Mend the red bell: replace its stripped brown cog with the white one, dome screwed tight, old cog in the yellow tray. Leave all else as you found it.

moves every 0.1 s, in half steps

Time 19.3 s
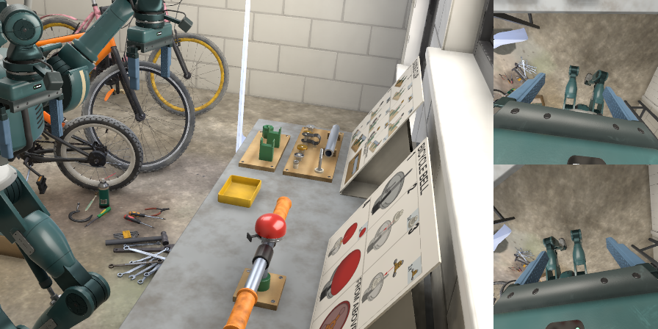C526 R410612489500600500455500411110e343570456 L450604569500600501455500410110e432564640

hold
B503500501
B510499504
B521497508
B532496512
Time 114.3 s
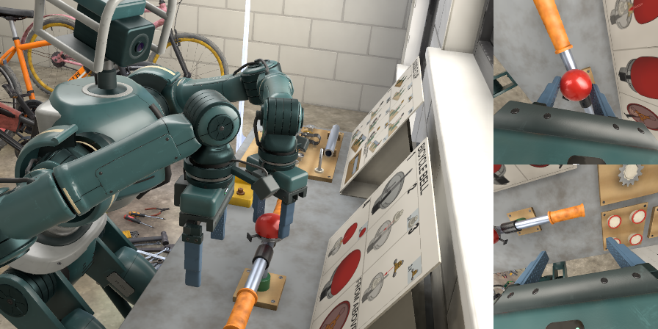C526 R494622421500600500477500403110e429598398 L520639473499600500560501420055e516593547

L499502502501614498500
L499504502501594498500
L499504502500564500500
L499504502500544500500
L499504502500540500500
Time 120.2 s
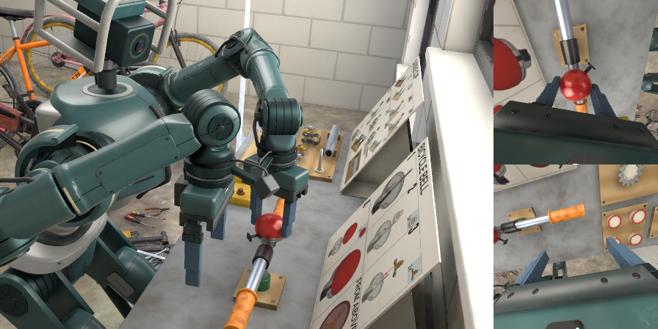C526 R494622421500600500477500403110e429598398 L520640473500600500422500563057e506577547

L500500500502560501500
L500500500502588501500
L500500500502604501500
L499500502502610501500
L499500502502612501500
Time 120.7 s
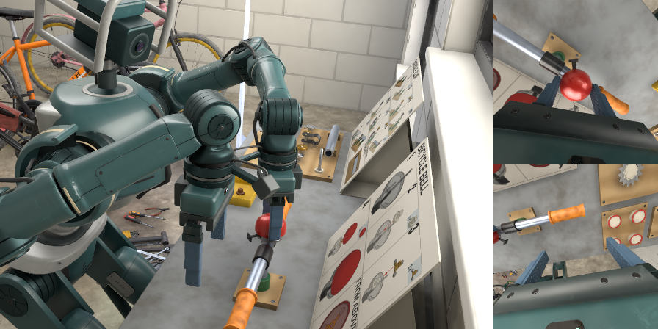C526 R494622421500600500477500403110e429598398 L520640473500600500496500600057e510581548

L499500502502614501500
L499502502503614499500
L499502502503614499500e507514499
L499502502503612499500
L499502502503612499500
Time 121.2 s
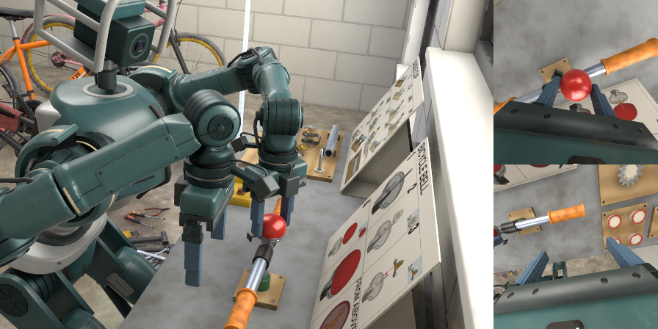C526 R494622421500600500477500403110e429598398 L520640473499600499584501555057e513586548

L499502502503614499500
L499502502503614499500
L499502502502612496500
L499502502501612498500
L499502502501604498500
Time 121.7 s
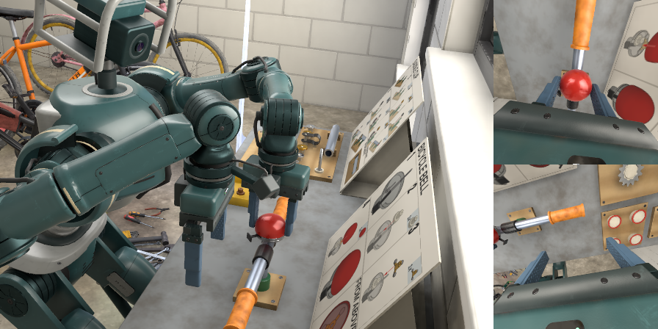C526 R494622421500600500477500403110e429598398 L520640473499600500590501457057e515591548

L499502502501582498500
L499502502501554498500
L499502502501526498500
hold
hold
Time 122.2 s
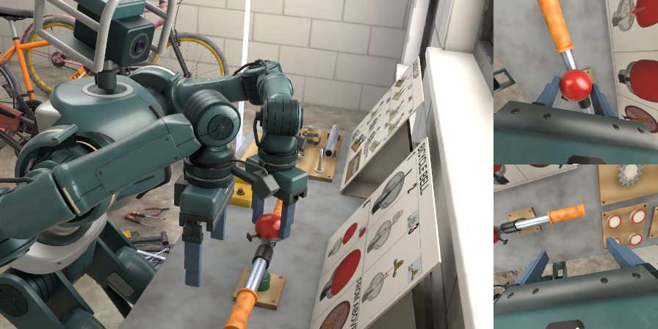C526 R494622421500600500477500403110e429598398 L520640473499600500571500430057e516593547

L499502502501516498500
L499502502501534498500
L499502502500542500500
L499502502500544500500
L499502502500544500500
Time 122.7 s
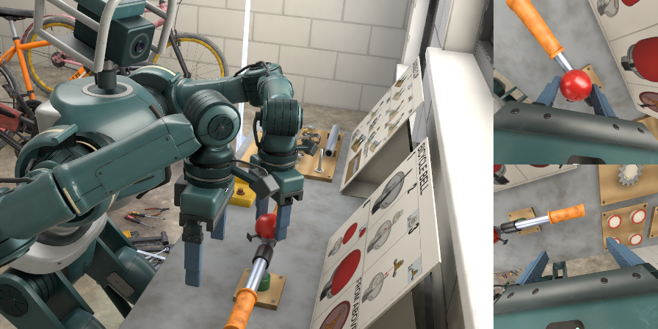C526 R494622421500600500477500403110e429598398 L520640473500600500545500411057e516594547

L499502502500544500500
L499502502500544500500
L499502502500542500500
L499502502500534500500
L499502502501524498500
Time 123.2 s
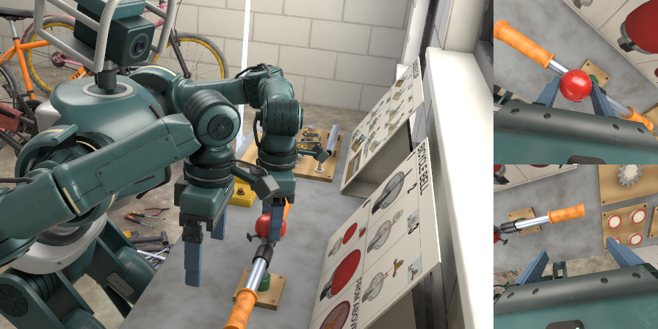C526 R494622421500600500477500403110e429598398 L520640473500600500514500401057e517595547

L499502502500514500500
hold
hold
L497502501500508500500
L497502501500514500500
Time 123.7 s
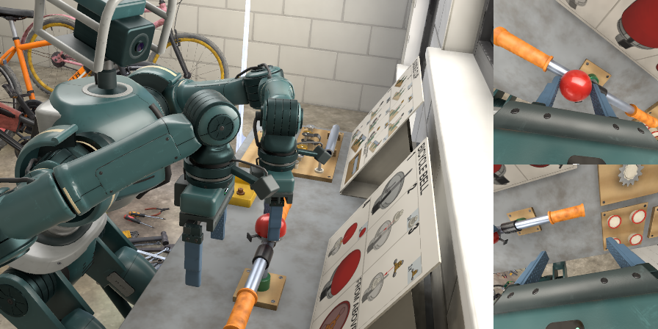C526 R494622421500600500477500403110e429598398 L520640473500600500508500400057e517596547

L499502502500514500500
L499502502500510500500
hold
hold
L497502501502512501500
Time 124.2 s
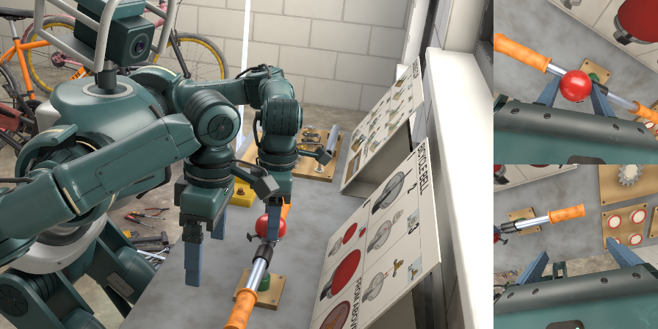C526 R494622421500600500477500403110e429598398 L520640473500600499501499400057e517596548

L497502501502522501500
L499502502502522501500
L499502502500516500500
hold
hold
L500500500500500500500
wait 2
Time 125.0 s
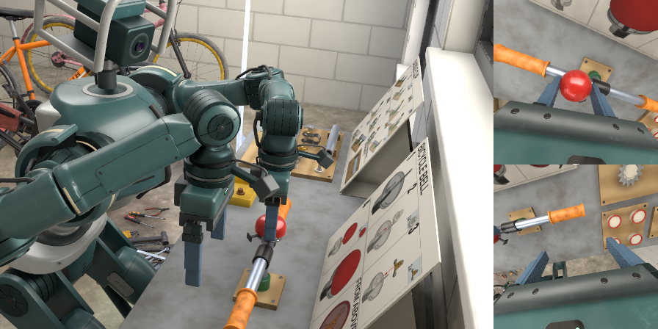C526 R494622421500600500477500403110e429598398 L520640473500600500490500401055e517596547

hold
L500500500500500500515
hold
hold
hold
L500498500
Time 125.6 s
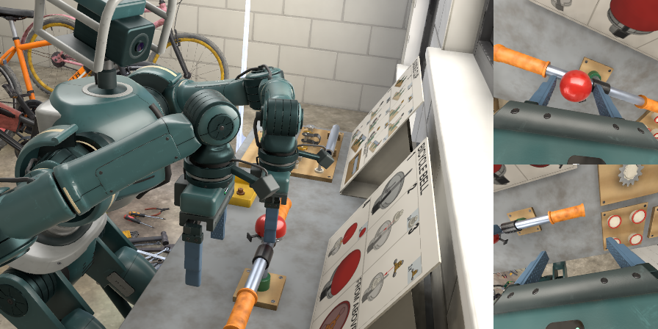C526 R494622421500600500477500403110e429598398 L520640473500600500490500401070e517596547

L499488502500504500500
L497472501
L497454503
L495440507501502498540
L488436523e490456518
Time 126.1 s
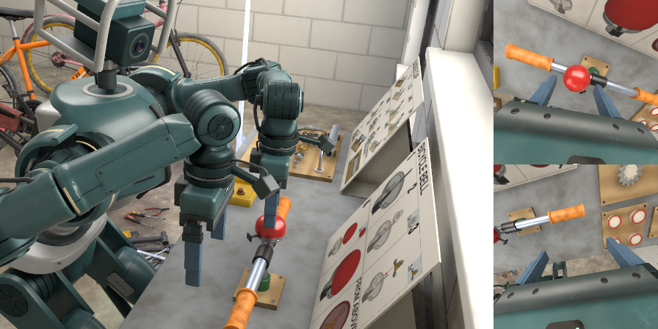C526 R494622421500600500477500403110e429598398 L519631473500600500487500401072e515592547

L475440544500500500500e496446540
L470450555
L472460551
L478470541
L484478532e501480529
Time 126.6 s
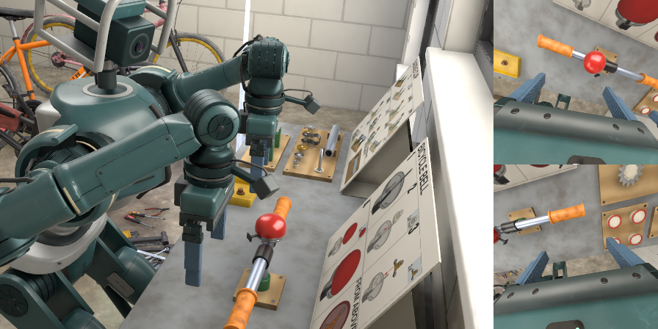C526 R494622421500600500477500403110e429598398 L513618485501600499487499401110e516582558

L490488519e497484518
Le498492506
hold
hold
hold
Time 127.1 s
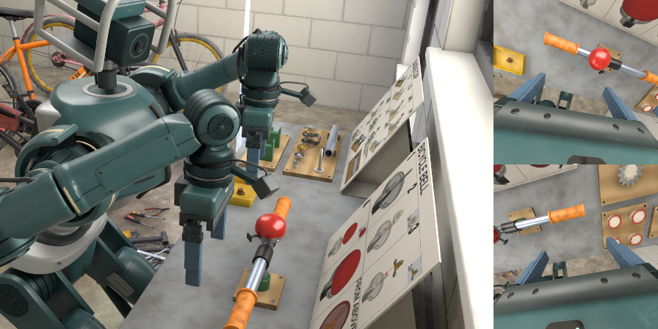C526 R494622421500600500477500403110e429598398 L511617488500600500487500401110e515580561

hold
hold
hold
hold
hold
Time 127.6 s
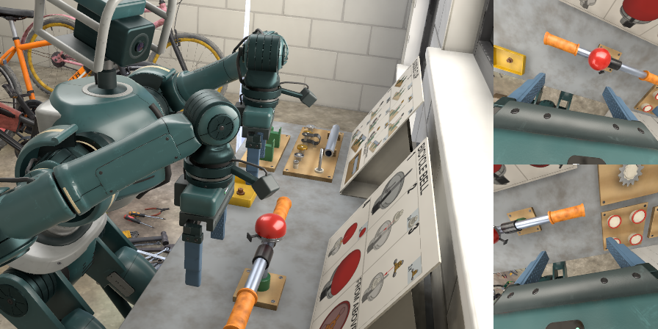C526 R494622421500600500477500403110e429598398 L511617488500600500487500401110e515580561

done
